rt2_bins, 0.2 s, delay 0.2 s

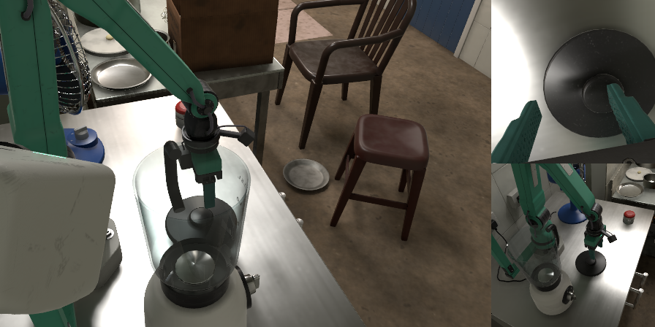R 267 21 80, 4 0 -100, -8 -100 -1, 67. Camera 58 -598 724, 32 68 -66, 92 -39 6

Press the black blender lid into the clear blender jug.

0 125 126 118 129 127 125 100
